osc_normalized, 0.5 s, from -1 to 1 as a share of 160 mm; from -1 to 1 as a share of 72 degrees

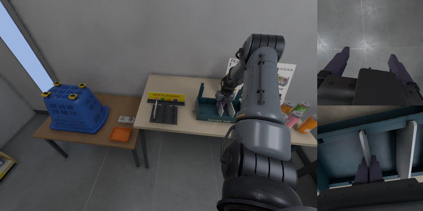R 25 -815 868, 0 0 -100, -98 -22 0, 8. L 584 153 746, 0 0 -100, 0 -100 0, 94. Base. Head -70 45. Camera 187 -77 1523, 24 -67 -71, -94 -34 0

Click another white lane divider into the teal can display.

[0.000, -0.001, -0.036, 0.000, 0.000, 0.000, 0.37, 0.000, 0.000, 0.000, 0.000, 0.000, 0.000, -1.00, 0.000, 0.000, 0.000, 0.000, 0.000]
